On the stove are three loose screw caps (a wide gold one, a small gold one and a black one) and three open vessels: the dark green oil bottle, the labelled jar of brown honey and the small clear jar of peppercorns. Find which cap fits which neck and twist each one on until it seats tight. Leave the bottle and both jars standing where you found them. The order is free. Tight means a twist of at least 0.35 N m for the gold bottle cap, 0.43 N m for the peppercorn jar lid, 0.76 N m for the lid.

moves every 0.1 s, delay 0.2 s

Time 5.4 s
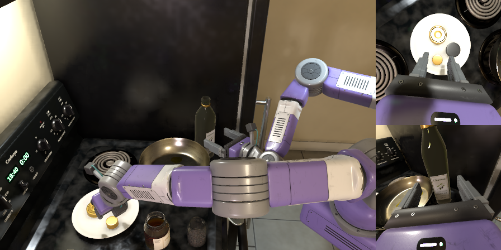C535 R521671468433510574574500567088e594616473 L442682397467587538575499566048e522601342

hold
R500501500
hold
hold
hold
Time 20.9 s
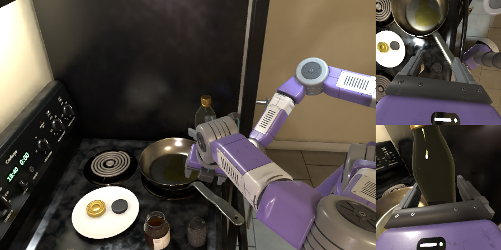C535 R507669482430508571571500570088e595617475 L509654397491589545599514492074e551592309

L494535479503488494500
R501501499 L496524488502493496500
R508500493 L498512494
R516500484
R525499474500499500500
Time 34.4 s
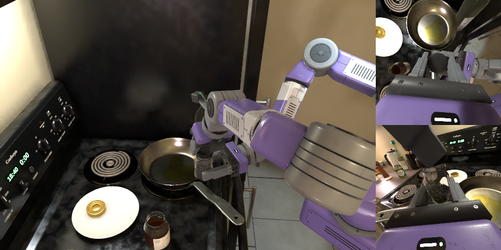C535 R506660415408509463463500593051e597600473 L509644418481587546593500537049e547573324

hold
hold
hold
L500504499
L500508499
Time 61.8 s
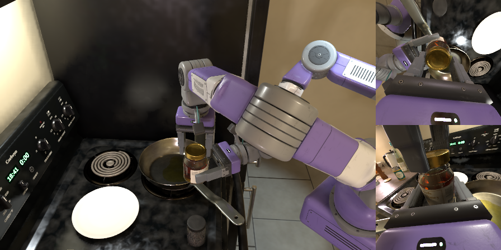C535 R501659413407509463463500593069e595601470 L504644415500600500401500511059e534572348

L500500500500522500490
L500500500501542500490e493513494
L500500500501551500500
L499500500500552500500e491517495
L499500500500552501500
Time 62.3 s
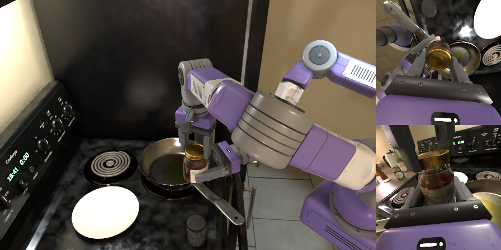C535 R501659413407509463463500593069e595601470 L504644415501600500414500552058e532575346

L499501500500551501500e492517496
L500501500500551501500
L499501500500552500500
L499500500500552500500e492516499
L499500501500552501500
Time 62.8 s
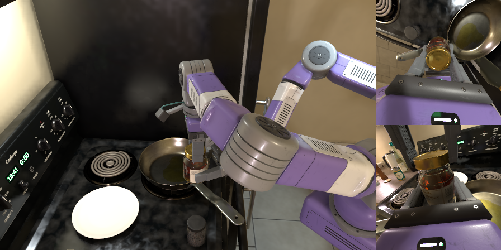C535 R501659413407509463463501593069e595601470 L504645415501600500496500600058e528583344

L499501501500552501500e494516499
L499501501500552501500
L499501501500552501500
L500500501500552501500e495513500
L500500501500552501500
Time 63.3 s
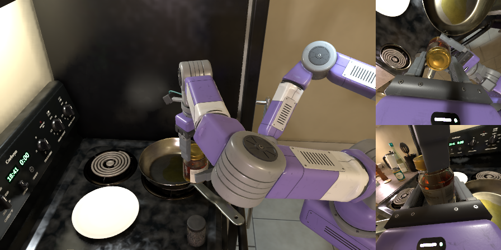C535 R500659414407508464464501593069e595601471 L504645415501600500582499557058e525592343

L500501501500552501500e495514501
L500501501501552501500
L500501501501552501500e500499501
L500501501500552501500
L500500501500552501500e500499501
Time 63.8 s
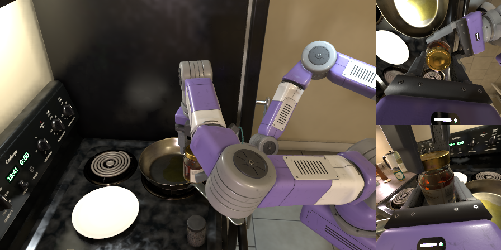C535 R501659414407508464463501593069e595601471 L504645415501600500593499463058e522599343

L500500501501553501500e501497500
L500501501501552500500
L500501501501552500500e500501500
L500500501501551501500e501498499
L501500501501544501500
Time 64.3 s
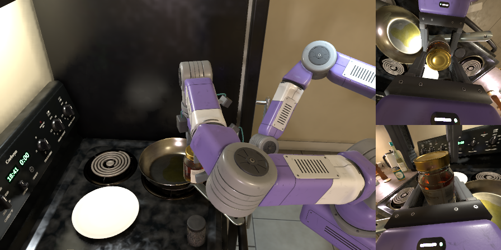C535 R501659413407509464464500593069e595601471 L504645415501600500520500402058e522598343

L502500500500537500500
R500499497500496500490 L501501501500528500500
R501499498500496500490 L501501501500524500500e500499500
R501498497500496500490 L501500501500521500500e502493500
L501500500500518500500
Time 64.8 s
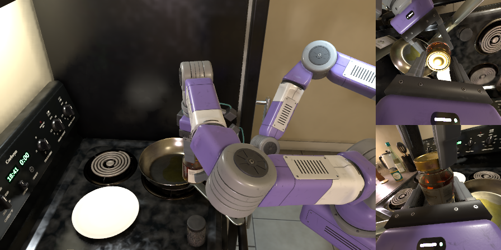C535 R501659414406509467467500594067e594601470 L504645415500600500458500409058e522599343

L501500500500517500500
L500500501500516500500
R501498496500493501500
L501500501
L501500501501504500500
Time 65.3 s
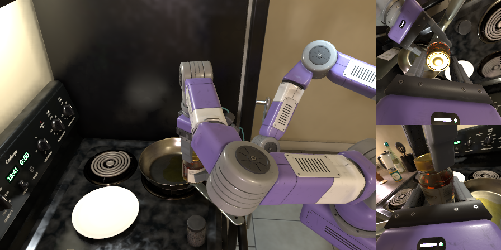C535 R501659414406509467467501594067e594600469 L504645415500600499439499421059e523597343

hold
hold
hold
R501498498500496501527
L501500501
hold
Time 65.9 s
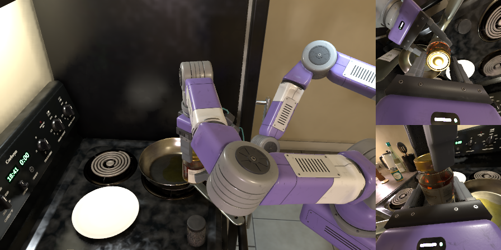C535 R501659414406509466466501594067e594601470 L504645415500600500438499422058e523597343

hold
hold
hold
hold
hold
R502500501 L499498498
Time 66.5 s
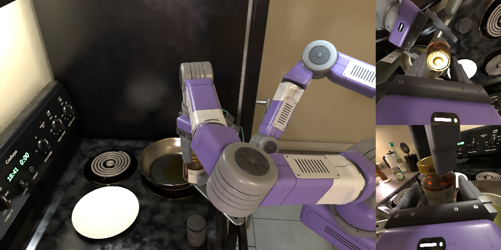C535 R501658413407508464464500593094e595601470 L504646415500600500435500424058e523598343

R511498503 L492498491500498500500
R523495505e509486507 L485498483500497500500
R537492508 L478498475500496500500
R548489511 L474499470500496500500
R552489512 L472499468500495500500
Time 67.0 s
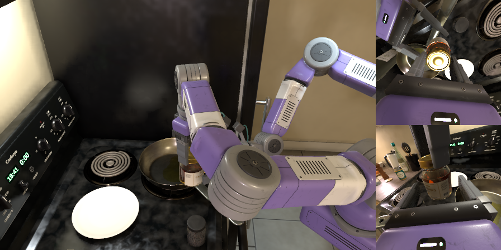C535 R506657414407508463463500593094e597598472 L501646411500600500437500422058e524598340

R549489511e526480517 L471498468499495500500
R538491509e520484510 L471499468499495500500
R525494505 L472504469500494501500
R512498502 L477516474500492501500
R504499501 L483528481500490500500
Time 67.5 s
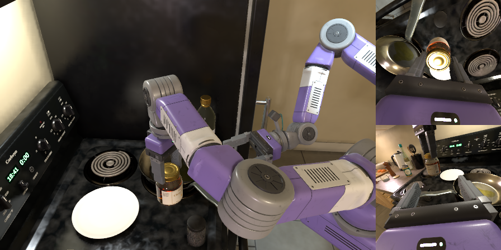C535 R531652421407508463463500593094e610588482 L485646394501600500444500417058e527599333

L491539490500488500500e498522494
L497545497500488500500e498524495
L501543500500489500500e498522497
L501536500500491500500e498519499
L501526501500495500500e500514498
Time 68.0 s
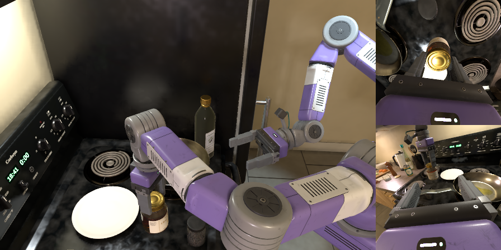C535 R534651421407508463463500593094e612587483 L477663385500600500462500408058e527608329

L501516501500498500500
L500511501
L501510500500500500520
hold
L500501500
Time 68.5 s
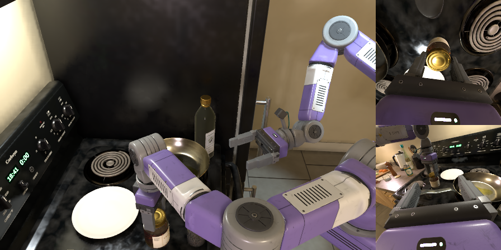C535 R534651421407508463463500593094e611587483 L478678385500600500470500405058e527615328

hold
hold
hold
L500498500
L500487500
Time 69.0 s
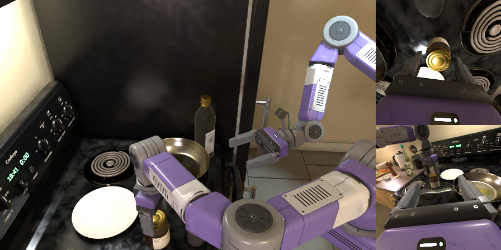C535 R534651421407508463463500593094e611587483 L478679385500600500470500405078e527616328

L501472499500500501500
L503456495501500505500e508476491
L506445490501500509500e516471482
L510443485502500516500e527467472
L511447482503500520500e535470466
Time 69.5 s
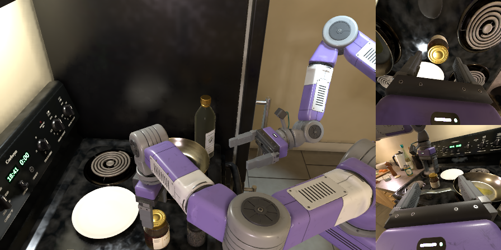C535 R534651421407508463463500593094e611587483 L478667384497600501470500405078e529609326

L510459484503500517500e532479472
L507472489502500512500e523487482
L503487495e511496491
L500497498500500501500
hold
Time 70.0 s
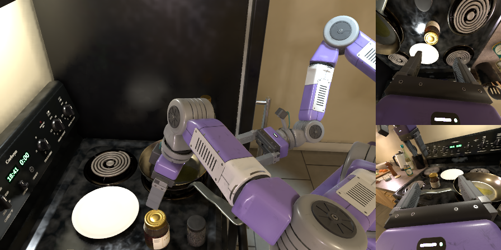C535 R535651421407508463463500593094e612587483 L483642376467594504471494404078e544596312

hold
hold
hold
hold
hold
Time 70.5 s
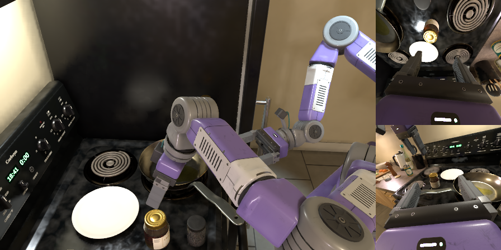C535 R534651421407508463463500593094e611587483 L484641376466594504471494404078e545596311

hold
hold
hold
hold
hold
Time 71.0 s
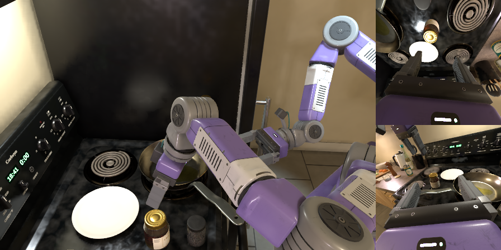C535 R534651421407508463463500593094e611587483 L483641376466594504471494404078e545596311

hold
hold
hold
hold
hold
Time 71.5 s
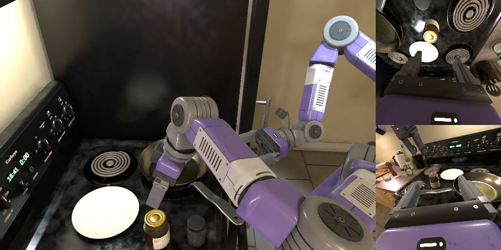C535 R534651421407508463463500593094e611587483 L483641376466594504471494404078e545596311

done
